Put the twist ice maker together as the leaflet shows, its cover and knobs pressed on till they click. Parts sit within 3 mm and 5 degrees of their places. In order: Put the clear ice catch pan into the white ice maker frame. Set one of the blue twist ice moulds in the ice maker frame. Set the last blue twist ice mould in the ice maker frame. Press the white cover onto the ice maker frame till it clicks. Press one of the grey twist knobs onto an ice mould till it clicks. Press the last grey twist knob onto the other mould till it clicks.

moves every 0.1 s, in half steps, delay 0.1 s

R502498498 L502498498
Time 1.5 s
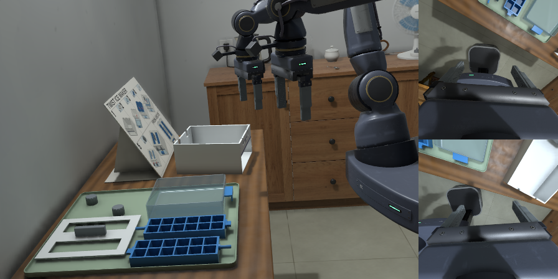C518 R521592601500600500471500596110e594506606 L539577516500600500471500596110e604505475

B500500497
B501499491
B503499481
L502500500 B505499471
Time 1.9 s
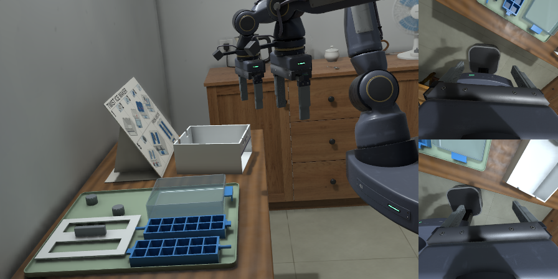C518 R522592603500600500473500596110e595506607 L538577518500600500473500596110e604505475

B506498462
B507497453
B508497446
B510496440
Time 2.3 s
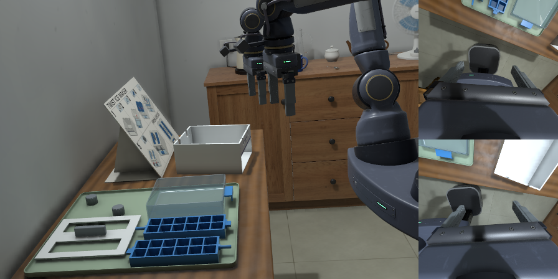C518 R530592618500600500487500599110e603506612 L533577532500600500487500599110e591506480

B511496432
B511495427
B511495423
B512495421
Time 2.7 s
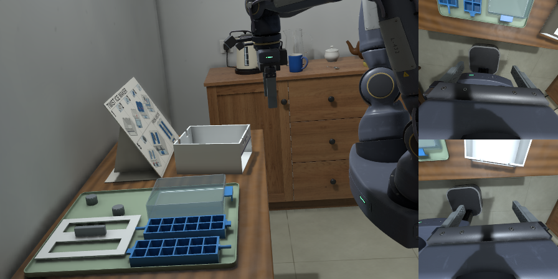C518 R542592636500600500506500600110e611506616 L530577551500600500506500600110e579506488

B512495420
B513495417
B513495419
B512495420
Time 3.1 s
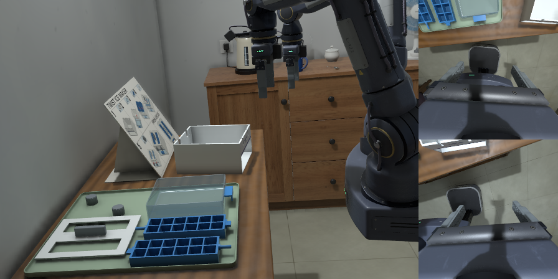C518 R564592656500600500530500595110e626506619 L531577575500600500530500595110e564505503

B511495424
B511495428
B510496434
B509497441
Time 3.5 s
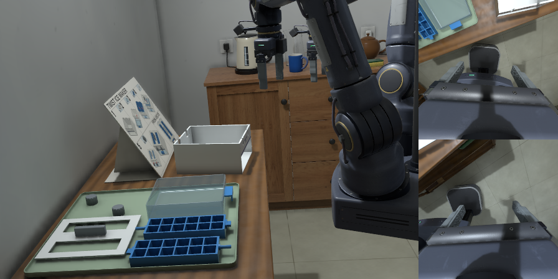C518 R587592669500600500550500586110e640506619 L538577598500600500550500586110e553505520

B508497446
B507497455
B506498463
B505499473
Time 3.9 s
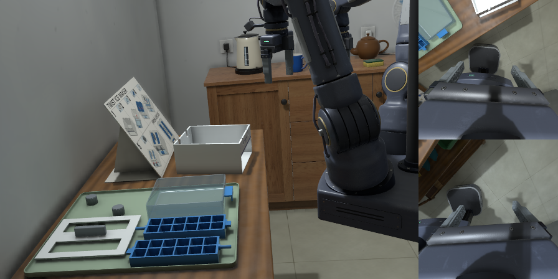C518 R605592674500600500563500578110e650506617 L545577612500600500563500578110e548505533

B503499482
B501499492
hold
hold
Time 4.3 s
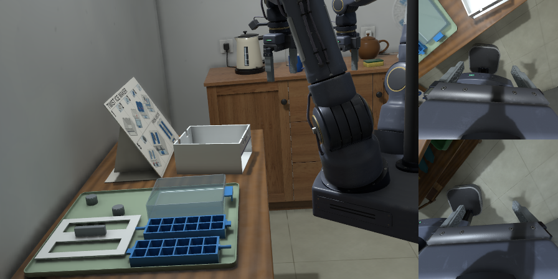C518 R610592675500600500566500575110e653506616 L547577615500600500566500575110e547505538

hold
hold
hold
L490512486502498500472
L478526472502494502500
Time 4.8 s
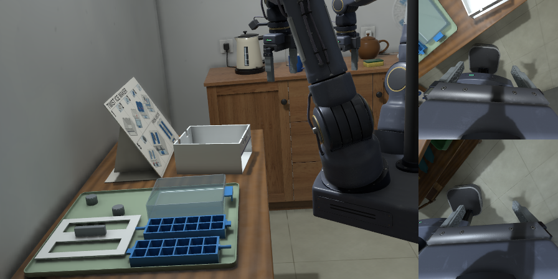C518 R610592675500600500566500575110e653506616 L547577615500600500566500575110e547505538

L462544457503488505500
L452556448505482505500
L443564440505478507500
L445564440505476509500
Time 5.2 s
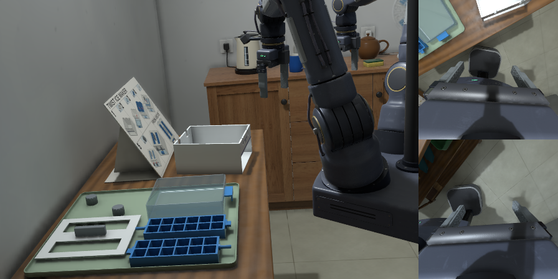C518 R610592675500600500566500575110e653506616 L538588606497600502558500581110e545505531

L445566440505474509500
L445566440506474511500
L443568438506472511500
L447566441504474511500
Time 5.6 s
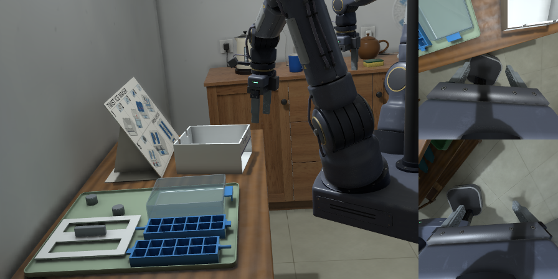C518 R610592675500600500566500575110e653506616 L526603594489599505541500591082e544504525

L447568441502474511500
L447568439502474511500
L445566436502474511500
L445564438502476511500
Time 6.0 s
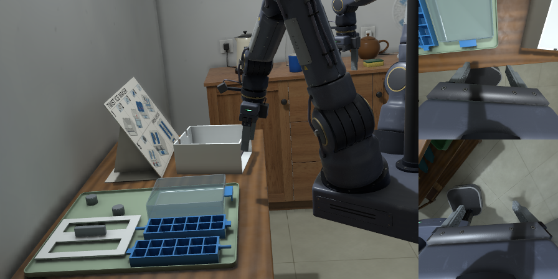C518 R610592675500600500566500575110e653506616 L514618581481598504522500597082e542505525

L445562438503478509500
L450558443501482508500
L464546458
L480534476500498502500
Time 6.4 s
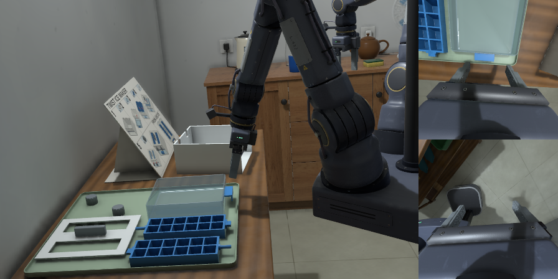C518 R610592675500600500566500575110e653506616 L503631569475597502508500600082e538507532

L490518488
hold
hold
hold
hold
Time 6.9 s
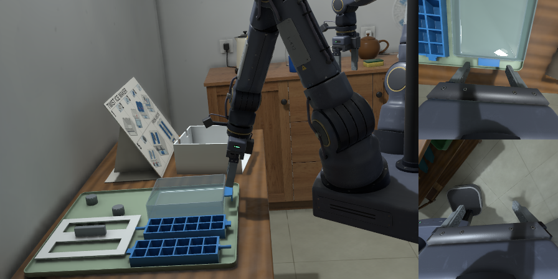C518 R610592675500600500566500575110e653506616 L500635567474597502508500600082e536508536

L500512502
L497526504
L496540501
L494546499
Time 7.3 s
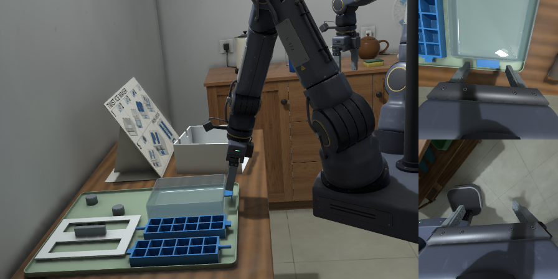C518 R610592675500600500566500575110e653506616 L500639568474597502508500600082e535510540

L496542499
L496530499502500500500
L498514498
L500504498
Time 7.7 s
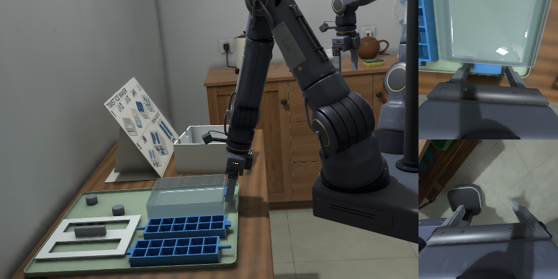C518 R610592675500600500566500575110e653506616 L499647568474597502508500600082e534515553

hold
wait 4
L503498496
hold
L500498498
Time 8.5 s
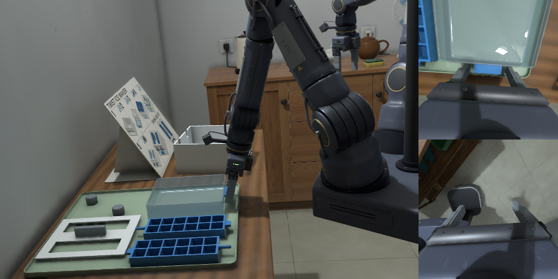C518 R610592675500600500566500575110e653506616 L499647568474597502508500600082e534516553

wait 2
L500500498500500500460
L500500498500500500460
L500500498500500500460
hold
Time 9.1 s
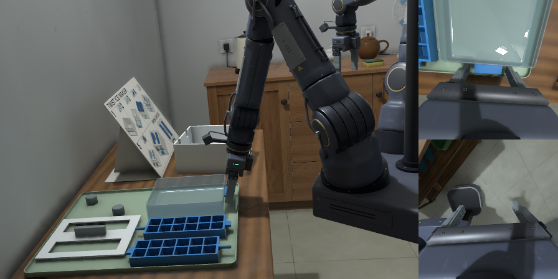C518 R610592675500600500566500575110e653506616 L499647568474597502508500600082e534516553

L502498498500500500460
L502498498500500500460
L500498498500500500490
L500498498500500500490
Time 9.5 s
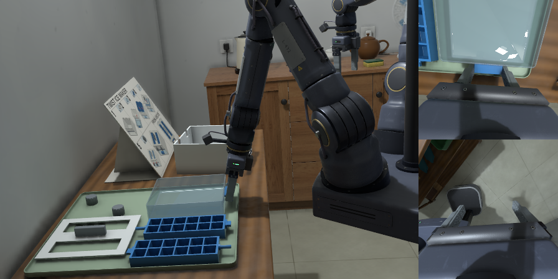C518 R610592675500600500566500575110e653506616 L499647568474597502508500600060e534515553

L500488498500500500490
L500472498
L504448501
L515420510502502502500
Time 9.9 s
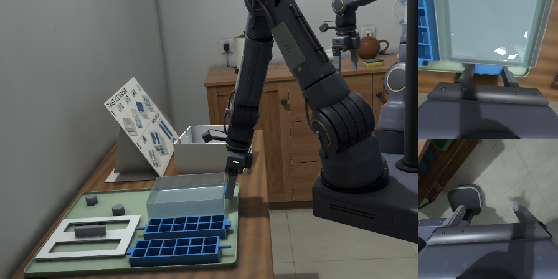C518 R610592675500600500566500575110e653506616 L499644568475597502508500600060e533514549

L527408521
L540408531500504502500
L548416538
L560422544500504500500
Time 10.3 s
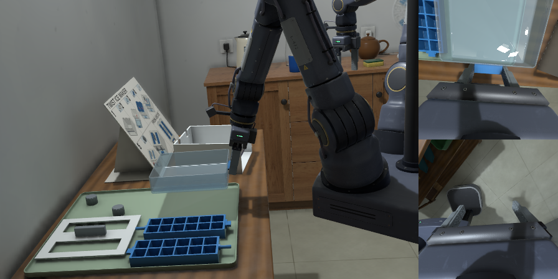C518 R610592675500600500566500575110e653506616 L504627572474597503509500600060e540506530

L566432545500504500500
L571442548500504500500
L577450551502504500500
L583458552502504500500
